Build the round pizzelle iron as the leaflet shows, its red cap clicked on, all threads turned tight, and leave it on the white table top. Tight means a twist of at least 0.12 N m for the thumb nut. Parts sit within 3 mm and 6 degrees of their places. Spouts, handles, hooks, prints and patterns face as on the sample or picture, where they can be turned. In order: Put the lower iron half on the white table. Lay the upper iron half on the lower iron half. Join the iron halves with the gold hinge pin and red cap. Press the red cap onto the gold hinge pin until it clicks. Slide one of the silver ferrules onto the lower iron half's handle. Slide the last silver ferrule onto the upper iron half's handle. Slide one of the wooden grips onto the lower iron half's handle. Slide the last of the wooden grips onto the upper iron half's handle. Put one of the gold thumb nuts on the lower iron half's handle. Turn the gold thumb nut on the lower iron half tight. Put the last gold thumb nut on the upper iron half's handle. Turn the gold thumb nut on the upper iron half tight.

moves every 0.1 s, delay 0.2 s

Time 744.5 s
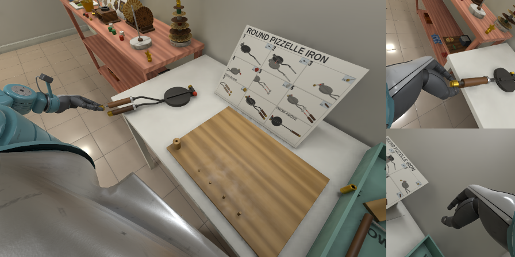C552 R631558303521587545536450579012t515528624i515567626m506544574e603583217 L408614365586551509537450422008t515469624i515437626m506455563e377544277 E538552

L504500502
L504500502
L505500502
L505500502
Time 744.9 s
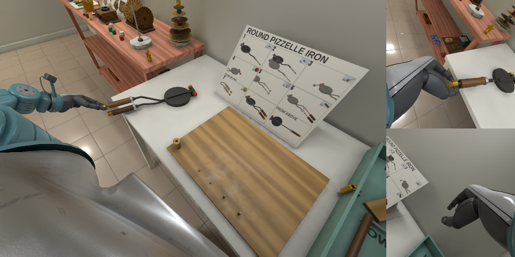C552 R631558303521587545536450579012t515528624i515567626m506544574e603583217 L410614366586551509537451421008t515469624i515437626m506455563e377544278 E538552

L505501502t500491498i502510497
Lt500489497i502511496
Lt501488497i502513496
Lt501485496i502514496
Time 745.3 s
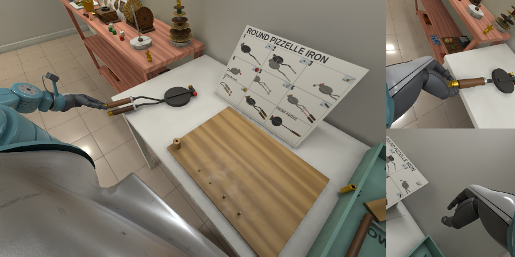C552 R631558303521587545536450579012t515528624i515567626m506544574e603583217 L411614367585551509538451421008t515469624i515437626m506455563e378544279 E538552

Lt501484495i502515495
Lt502482494i503517494
hold
Lt502483495
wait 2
L503500500508500504500
L503500499517500508500
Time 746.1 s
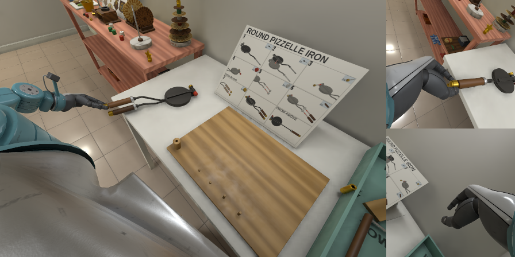C552 R631558303521587545536450579012t515528624i515567626m506544574e603583217 L411614367585551509538451421007t515469624i516438625m506455563e378544279 E538552

L504500498522500510500
L504500499521500509500
L502500499513501506500
L500501499
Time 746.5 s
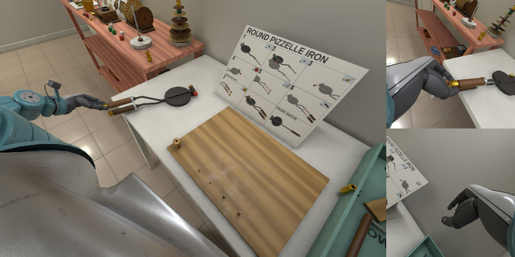C552 R631558303521587545536450579012t515528624i515567626m506544574e603583217 L411614367580556520542471414007t515469624i516438625m506455563e377547272 E538552

L498501499
L496501498
Lt502485496i502514496
Lt501486496i501512496
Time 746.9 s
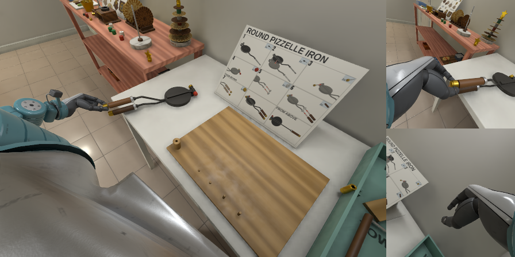C552 R631558303521587545536450579012t515528624i515567626m506544574e603583217 L411614366577558526542484411007t515469624i516438625m506455563e378552267 E538552

Lt501484495i501514495
Lt501483495i502516495
Lt502482494i503517494
hold
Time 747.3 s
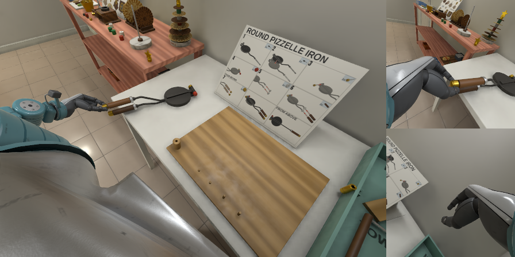C552 R631558303521587545536450579012t515528624i515567626m506544574e602583217 L410614366577558526542484411007t516469624i515438626m506455563e378553267 E538552

Lt501483494
hold
hold
L494500497
L489500495
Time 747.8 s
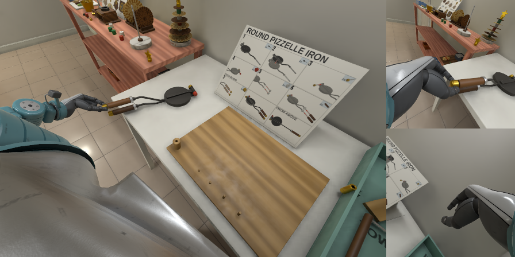C552 R631558303521587545536450579012t515528624i515567626m506544574e602583217 L410614366577558526542484411007t516468624i516438626m506455563e378553267 E538552

L486500494496499498500
L486500495491499495500
L488500497487500494500
L491500499485500493500
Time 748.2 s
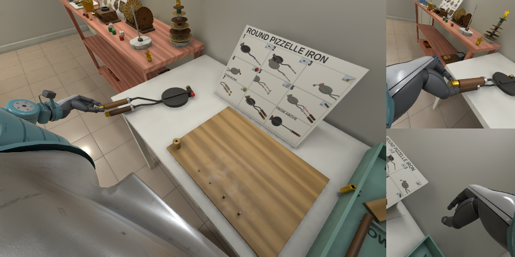C552 R631558303521587545536450579012t515528624i515567626m506544574e603583217 L407614364579557524542479412007t516468624i516438626m506455563e378553265 E538552

L493500499484500493500
L493500499484500493500
L493500499484500493500
L493500500484500493500
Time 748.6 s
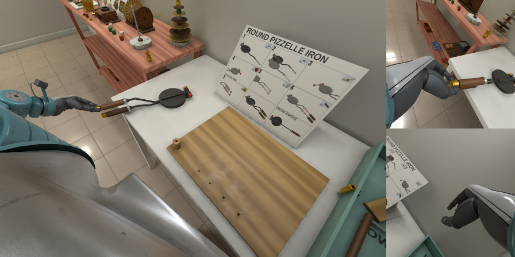C552 R631558303521587545536450579012t515528624i515567626m506544574e602583217 L404614363584553512538457418007t516468624i516438626m506455563e377548271 E538552

L494500500484500493500
L496500500484500493500t501488497i502512496
L496501499484500493500t500493498i501508498
L496501500485500493500e505503521
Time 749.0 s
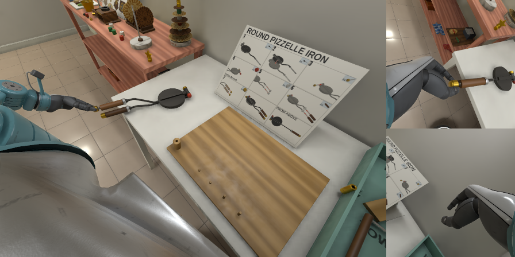C552 R631558303521587545536450579012t515528624i515567626m506544574e603583217 L402613363589545501533436431007t515468624i516437626m506455563e378545280 E538552

L497500500487500494500t500492498e504505516
L498500500491500496500
L499500500495500498500
L500500500
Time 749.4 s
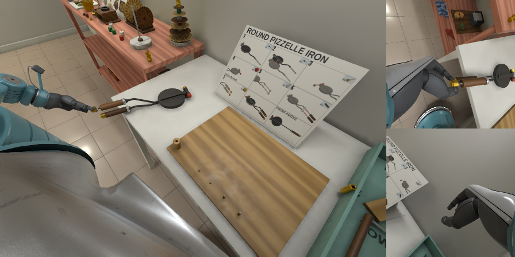C552 R631558303521587545536450579012t515528624i515567626m506544574e603583217 L400613362593535492525419447008t515469624i515437626m506455563e380546289 E538552

hold
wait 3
L502500500 B500501501
L504500500 B499502501
L505500500 B499503502
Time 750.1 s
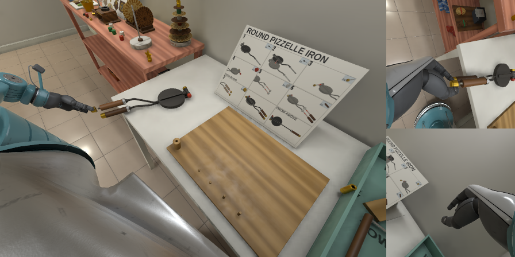C552 R631558303521587545536450579012t515528624i515567626m506544574e602583217 L400613362594534492525418448008t515469624i515437626m506455563e380545290 E538552

L506500500500501500500 B498505502
L508500500 B498506503
L510500500 B498507503
L512500499500501500500 B498507504
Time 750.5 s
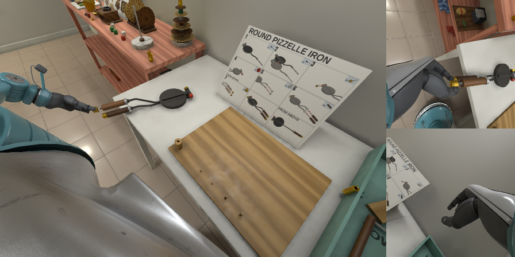C552 R631558303521587545536450579012t515528624i515567626m506544574e602583217 L402613362594534491525418448008t515469624i515437626m506455563e380545290 E538552

L514500499 B497508504
L515500499500501500500 B497509505
L516500499 B496511506
L517500500500501500500 B496511506
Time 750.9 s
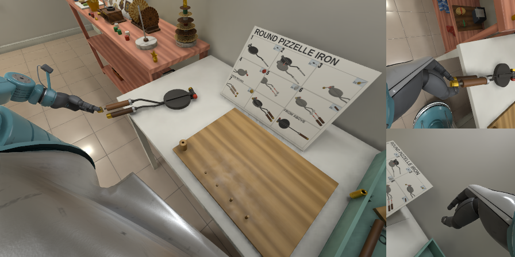C552 R631558303521587545536450579012t515528624i515567626m506544574e602583217 L407613362593534490524418447008t515469624i515437626m506455563e380544289 E538552

L518500499 B496512506
L520500499500502500500 B496513506
L521500499 B496513507
L522500499500502500500 B495514507
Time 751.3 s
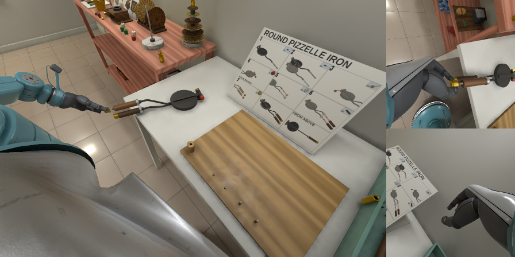C552 R631558303521587545536450579012t515528624i515567626m506544574e603583217 L415613361593534489524418447008t515469624i515437626m506455563e380543289 E538552

L523500498 B495514508
L523500498500502500500 B495515508
L524500498 B495515508
L524500498500501500500 B495515508
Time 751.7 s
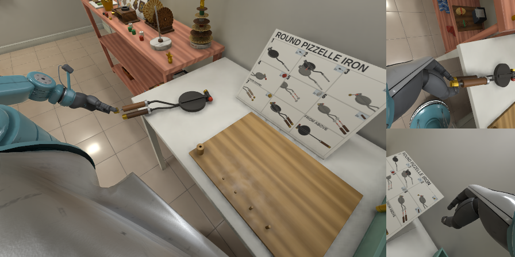C552 R631558303521587545536450579012t515528624i515567626m506544574e602583218 L425613361593534486522418447008t515469624i515437626m506455563e379541291 E538552

L524499498500502499500 B495515508
L524499498e502501506 B495516508
L525500498500502500500e502501505 B494516508
L525500497 B494516508
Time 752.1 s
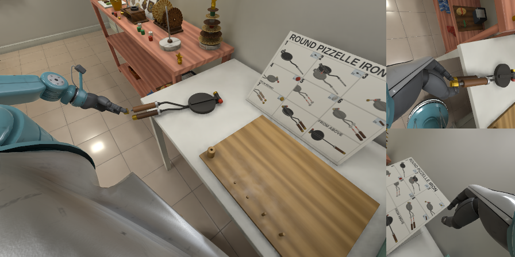C552 R631558303521587545536450579012t515528624i515567626m506544574e603583217 L434613360593534484521418446008t515469624i515437626m506455563e380541292 E538552

L524500496500502500500 B495515508
L524500497 B495515508
L524500497500501500500 B495515508
L522500497500502500500 B495515508
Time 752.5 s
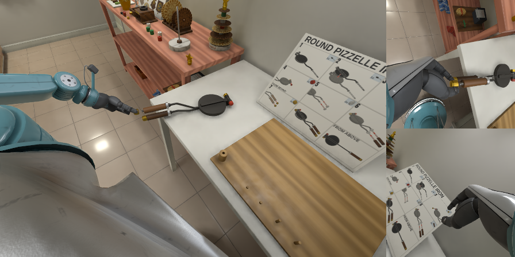C552 R631557303521587545536450579012t515528624i515567626m506544574e603583217 L445613359592534482519418445008t515469624i515437626m506455563e381540295 E538552

L522500497 B495514507
L522500497500501500500 B495513507
L521499496500501500500 B496513507
L519500497500502500500 B496513507
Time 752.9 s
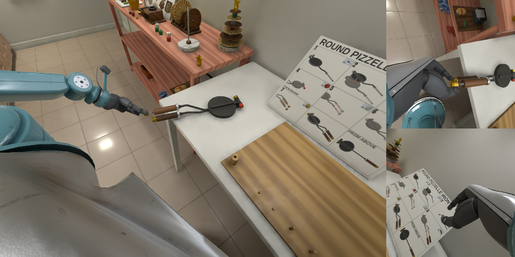C553 R631557303521587545536450579012t515528624i515567626m506544574e603583217 L455613357592534480518418445008t515469624i515437626m506455563e383539299 E538552

L518500498 B496512506
L517500497500501500500 B496511505
L516499497 B497510505
L514500497500501500500 B497509505
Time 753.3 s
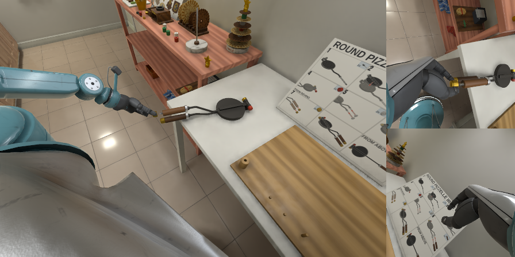C553 R631557303521587545536450579012t515528624i515567626m506544574e603583217 L463613356591534478517418445008t515469624i515437626m506455563e385538303 E538552

L513500498 B497508505
L511500498500501500500t502492498 B498507504
L509500498 B498506503
L509500498 B498505502
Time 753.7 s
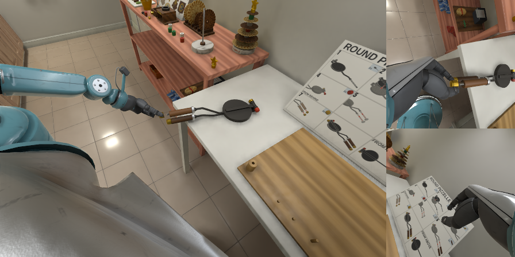C553 R631557303521587545536450579012t515528624i515567626m506544574e603583217 L469613355591534477516418445008t515469624i515437626m506455563e387538307 E538552

L507500498 B499504502
L504500499500501500500 B499503502
L503500500
B500501500
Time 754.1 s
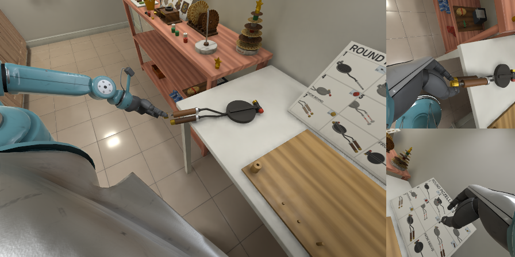C552 R631557303521587545536450579012t515528624i515567626m506544574e603583217 L473613354591534476516418444008t516469624i515437626m506455563e388538309 E538552

hold
hold
hold
hold
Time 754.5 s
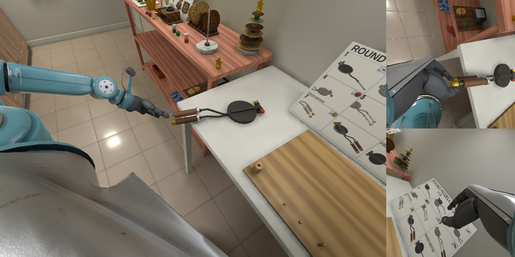C553 R631557303521587545536450579012t515528624i515567626m506544574e603583217 L474613354591534475516418444008t516469624i515437626m506455563e389538309 E538552

L491500498
L483500496
L486499496
hold
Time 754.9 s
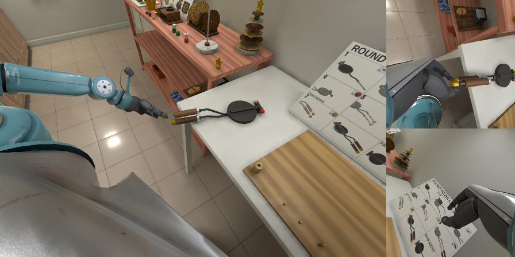C553 R631557303521587545536450579012t515528624i515567626m506544574e603583217 L471613353591534475516418444008t516469624i515437626m506455563e388538308 E538552

L500500500
hold
hold
B498503500
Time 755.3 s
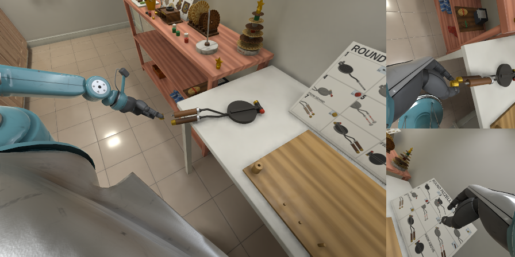C552 R631557303521587545536450579012t515528624i515567626m506544574e603583217 L469613353591534475516418444008t516469624i515437626m506455563e386538306 E538552

B494510501
Lt500492498 B487520502
B480531502
B475540503
B471546503
